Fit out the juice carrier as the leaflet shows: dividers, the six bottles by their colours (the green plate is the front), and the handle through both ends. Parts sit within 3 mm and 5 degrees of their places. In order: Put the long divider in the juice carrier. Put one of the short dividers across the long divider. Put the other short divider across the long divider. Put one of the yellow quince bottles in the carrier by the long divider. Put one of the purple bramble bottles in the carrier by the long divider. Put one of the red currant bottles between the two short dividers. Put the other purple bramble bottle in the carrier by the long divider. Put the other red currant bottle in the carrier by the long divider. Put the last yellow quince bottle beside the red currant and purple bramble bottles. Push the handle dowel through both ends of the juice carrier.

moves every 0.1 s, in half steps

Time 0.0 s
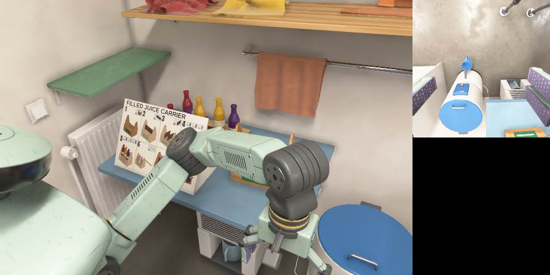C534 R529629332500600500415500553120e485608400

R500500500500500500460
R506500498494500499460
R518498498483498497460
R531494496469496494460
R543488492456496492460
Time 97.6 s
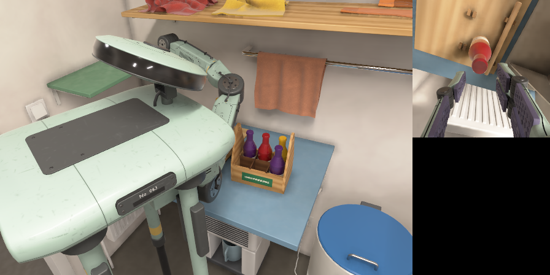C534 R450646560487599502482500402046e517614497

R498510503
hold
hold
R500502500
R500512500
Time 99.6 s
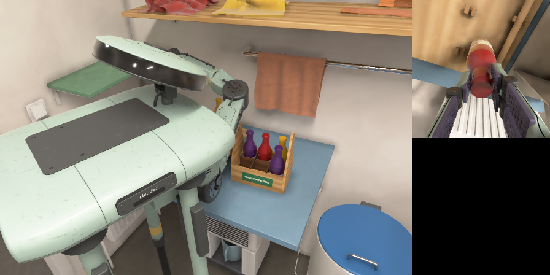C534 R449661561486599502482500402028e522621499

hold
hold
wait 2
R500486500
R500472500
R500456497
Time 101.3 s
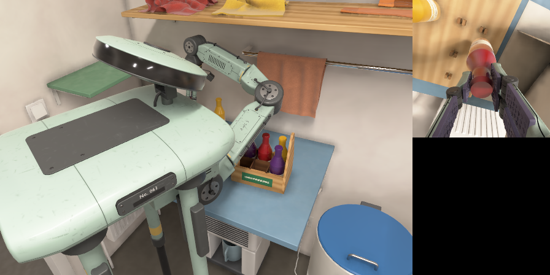C534 R480643535486599503482500402028e550614474

R588498438e562516426
R588500433e560522422
R585498428e556524420
R575500421e550524418
R563500415e543524415
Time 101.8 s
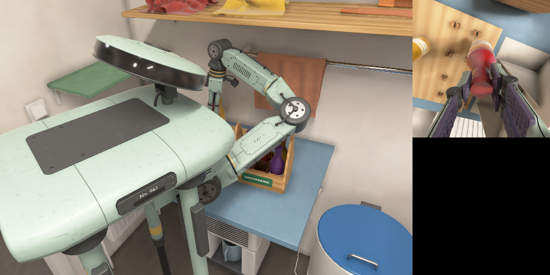C534 R503643516486599503482500402028e565620452

R541500406e534522416
R523498398e528518418
R502496395e520512425
R485496395e512508432
R473494398e507502440
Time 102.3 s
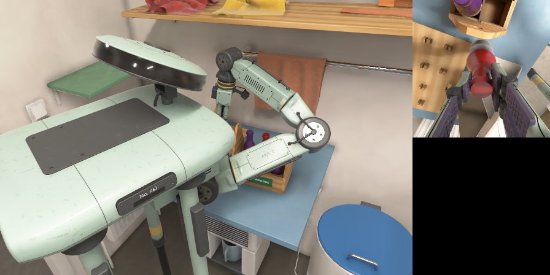C534 R507643489486599503482500402027e572624431

R469492400e503500445
R479490410e503504448
R495490422e503508445
R518486439e497500423
R541484451e488496402
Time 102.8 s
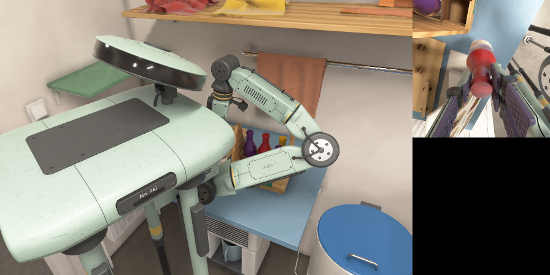C534 R503642468486599502482500402028e573625414

R561480468e480492396
R573482484e471484402
R574486504e474482431
R562492523e491492481
R547500547e507498525
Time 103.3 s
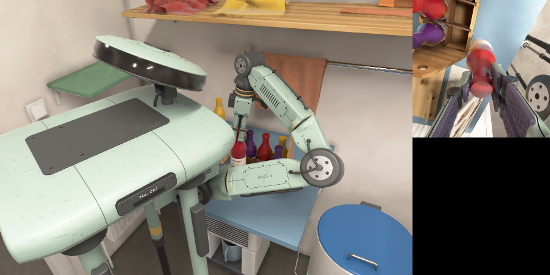C534 R522638464486599502482499402028e567622394

R534506565e512496544
R521508563e510492547
R511508553e509494539
R506508536e506498529
R503508522e503500517
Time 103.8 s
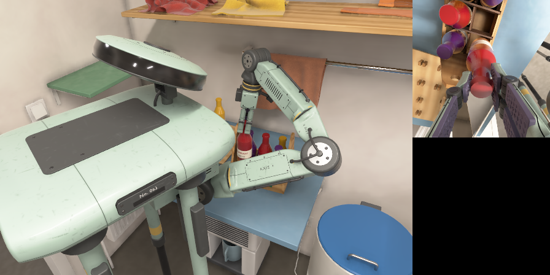C534 R528641478486599502482499402028e570622404

R502506511
R499502504
hold
hold
hold
R500502500
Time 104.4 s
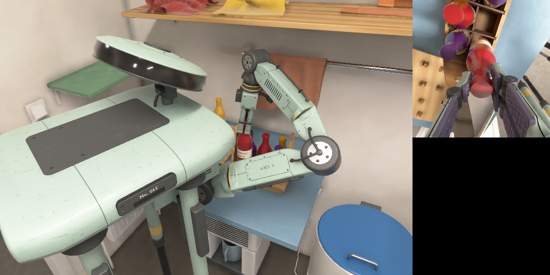C534 R528642480486599502482499402028e570622405

R500508500
R500510500
R500510500
R500510500
R500512500
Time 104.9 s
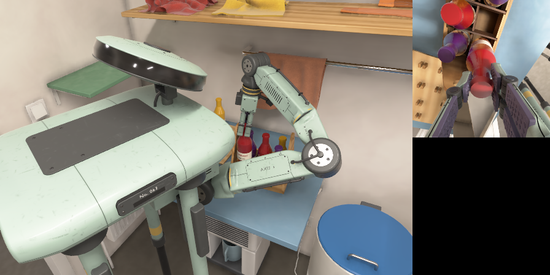C534 R528645480486599502482500402028e571624405

R501516498e502506491
R501522498e496496482
R500526500e489484475
R498528499e493492480
R498528499e500506490
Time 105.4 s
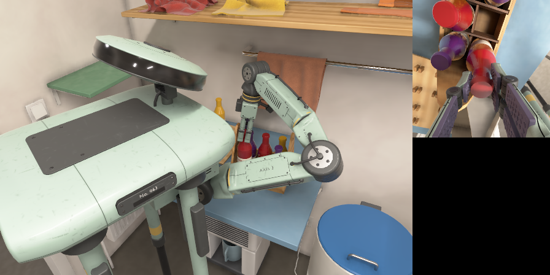C534 R528652480486599502482499402028e570623401

R500528500e504514495
R500528500e504514495
R500526500e504512495
R500522500e504510495
R501518498
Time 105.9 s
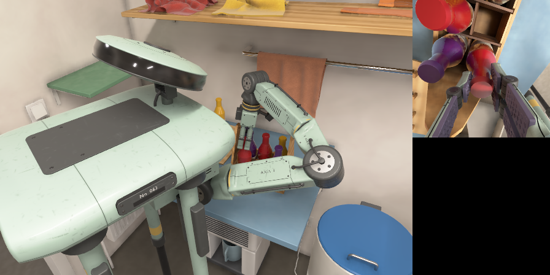C534 R528660480486599502482500402028e571627399

R500510500
R500502500
hold
hold
R500498500
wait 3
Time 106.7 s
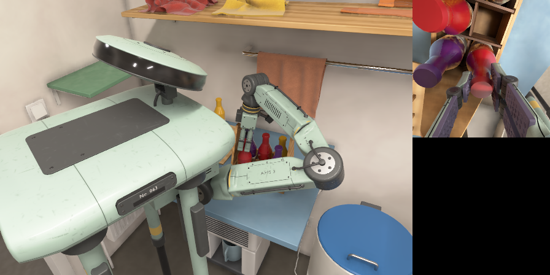C534 R528662480486599502482499402028e571628399

R500500500500500500510
R500500500500500500509
hold
hold
R500496500
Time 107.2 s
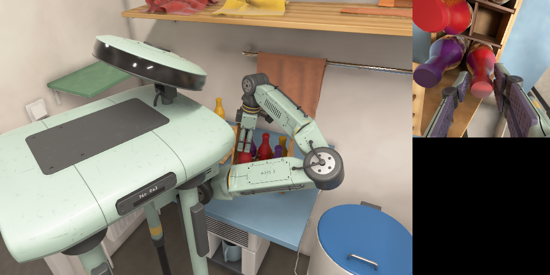C534 R528662480486599502482499402037e571628399

R500484500
R500470500
R500454500
R505446506e493470510
R514448518e494470518
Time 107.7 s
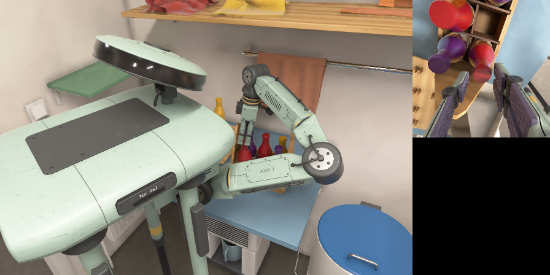C534 R529652480486599502482500402037e570623401

R526460536500500500509e498478533
R538472560e502482551
R542478578e503482567
R533484591e502480578
R512492595e497480585
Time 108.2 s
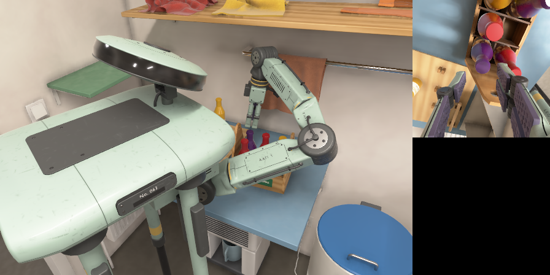C534 R537644497485599502482499402046e570618416

R486500597501500496500e489476589
R466504597500500493500e480472595
R450504595501500488500e472468596
R440506592501500486500e469480604
R433508585501500486500e470500609
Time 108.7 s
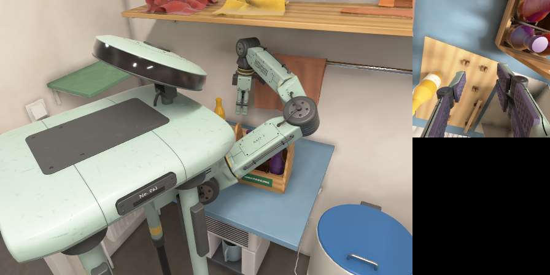C534 R528644523493600500482499402046e564611442

R429512587499500487500e461500608
R429512587500500490500e449492599
R432508589e443490592
R446504594e441498588
R462502599e440504585
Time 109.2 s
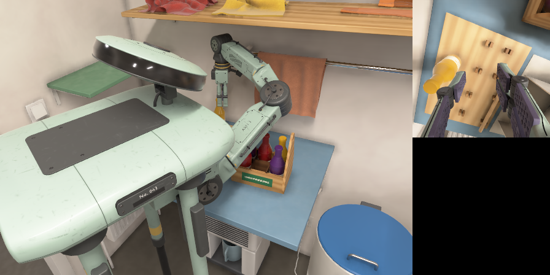C534 R512646544499600499483499402046e550610470

R476498597e439508577
R486496587
R492498571
R496502549
R498506530
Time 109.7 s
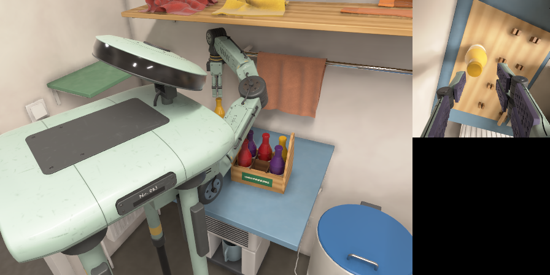C534 R507646567499600499482499402046e536613487

R501510516
R501508506501500498500
R502506501
hold
R500502500
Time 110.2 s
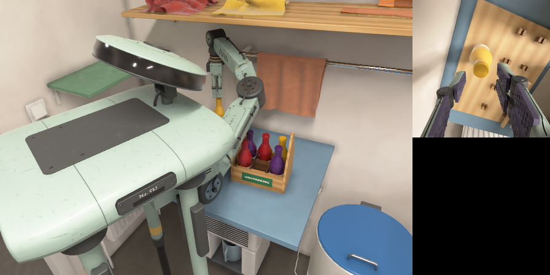C534 R507647569500600500482500402046e535614488

hold
hold
R500510500
R500524500
R500540500e515514496
R500550500e518514493
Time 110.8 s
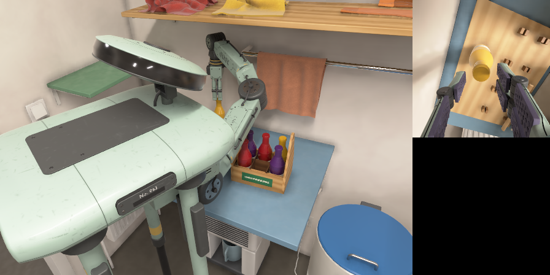C534 R507652569500600500482500402046e537616488

R500548500
R500536500
R500524500
R500510500
R500502500
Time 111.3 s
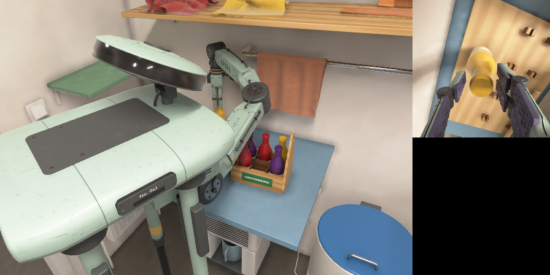C534 R507661569500600500482500402046e540619487

hold
R500500500500500500460
R500500500500500500460
R500500500500500500460
R500500500500500500461
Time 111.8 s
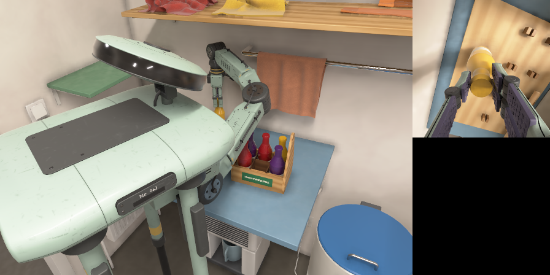C534 R507661569500600500482500402028e540620487

hold
hold
hold
hold
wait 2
R500488500
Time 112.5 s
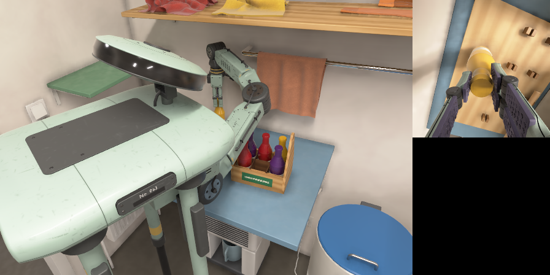C534 R507661569500600500482500402028e540620487

R500474500
R498460496
R497452490
R494454471e507472478
R493462448e524470461
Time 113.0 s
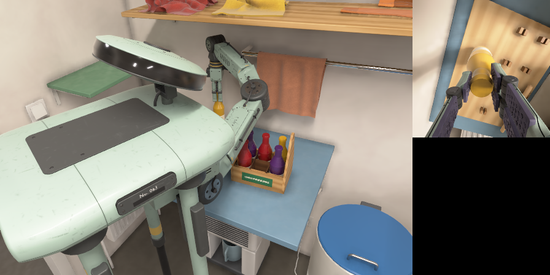C534 R506652566500600500482500402028e539615485

R498468422e543474442
R503472405500500500500e552476429
R505476395
R506480393e557506433
R509482393e554516436
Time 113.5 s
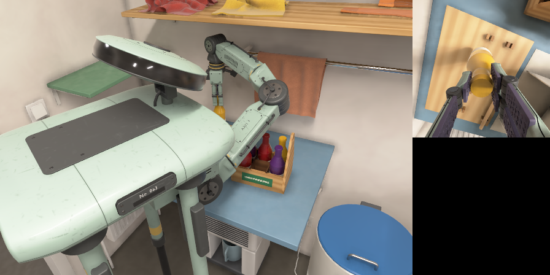C534 R507646541500600501482501402028e553611467

R511484394e546508430
R510486391e541500421
R510486391e536500420
R509488393e532500419
R505488392e528504421
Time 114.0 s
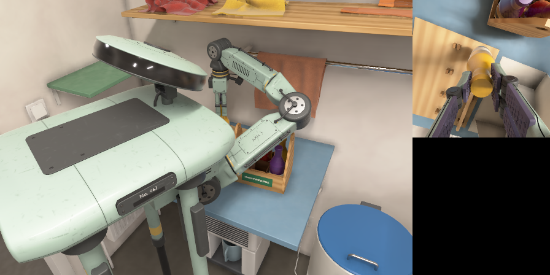C534 R509643513500600501482501402028e564612447

R499488393e523506425
R490486396e516504430
R478482397e509498437
R472478400e504494444
R477474403e497486433
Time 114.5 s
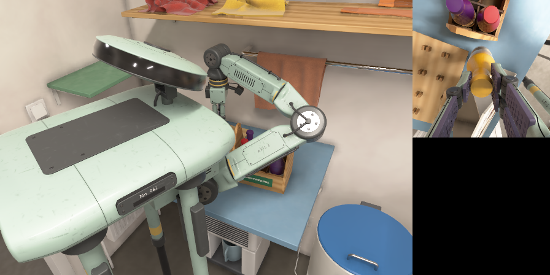C534 R506639485500600501482501402028e567612428

R490472409e497490426
R514474416e505512432
R536478427e513532438
R562482436e505532415
R579484446e481512374
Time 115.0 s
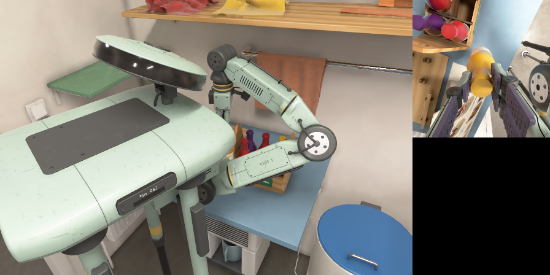C534 R512633464500600500483500402028e568616409

R587486462e463496368
R585492485e461490407
R583498516e480494456
R577502537e498498499
R567508554e511500525
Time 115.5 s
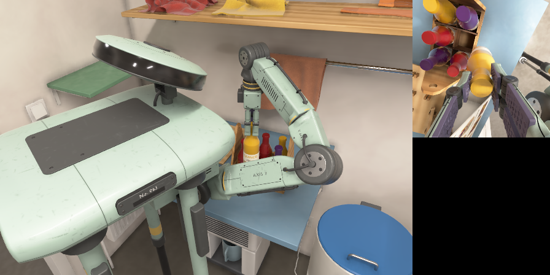C534 R534633463499600500482500402028e562616389

R553516559e516502536
R536526549e514506528
R520530530e504502508
R509526514e498500496
R504520505e499504494
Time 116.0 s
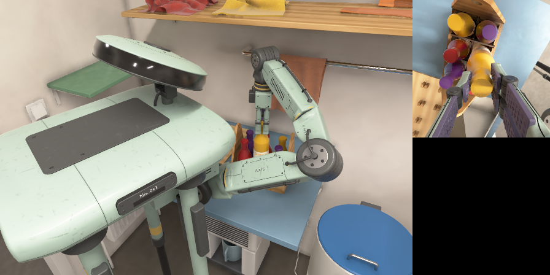C534 R543639473500600500482500402028e565616394

R500512503e502506497
R500504500e501502498
hold
hold
hold
R499502502
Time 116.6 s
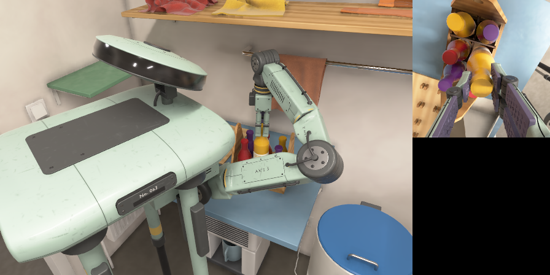C534 R543642473500600500482500402028e565617393

R499508502499500502500
R500510500
R500510500
R498510499
R498512499
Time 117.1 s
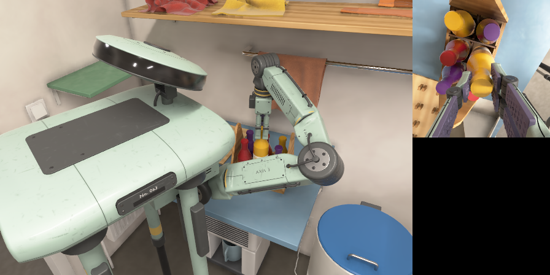C534 R543644473499600500482499402028e566619393

R500518500
R500524500
R500526500e502510494
R500526500e502510491
R500528500e502510491
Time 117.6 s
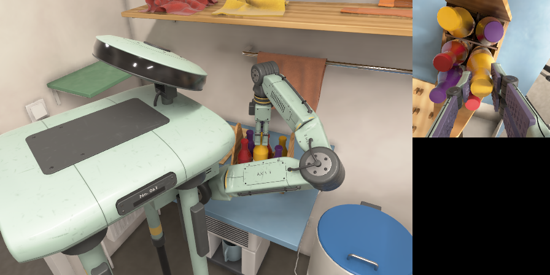C534 R543652473499600500482499402028e567622392

R500528500e493496485
R500528500e485484479
R498526499e489488485
R500522497
R500516500
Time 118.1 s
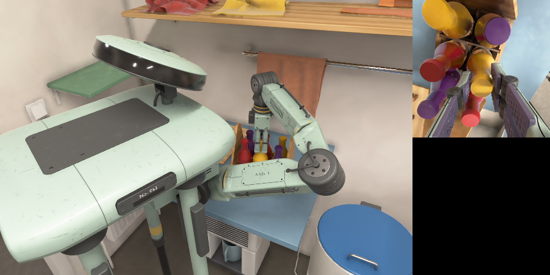C534 R543660473499600500482499402028e565621388

R500510500
hold
R500500500
hold
hold
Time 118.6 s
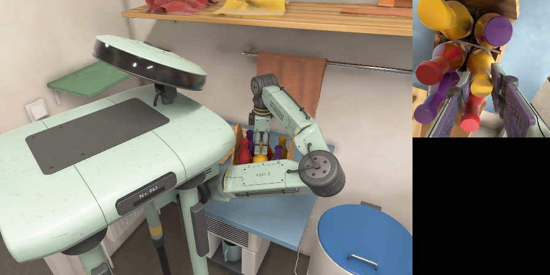C534 R543661473499600500482499402028e565622388

R500498500
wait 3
R500500500500500500510
R500500500500500500509
hold
hold
